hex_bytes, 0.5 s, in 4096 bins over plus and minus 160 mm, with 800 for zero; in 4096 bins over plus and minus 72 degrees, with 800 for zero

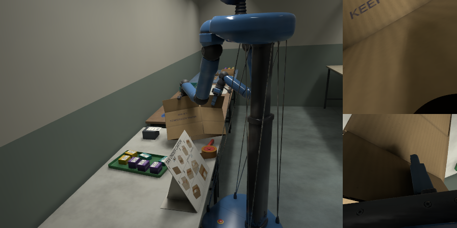R 294 554 1933, -36 93 -6, -38 -21 -90, 34. L 72 616 1959, -3 100 -3, -70 0 72, 92. Base. Camera 850, -2 30 95, 100 7 0

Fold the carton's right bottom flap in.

59F68085B6C78DD808FEA800800800800800800001800800800
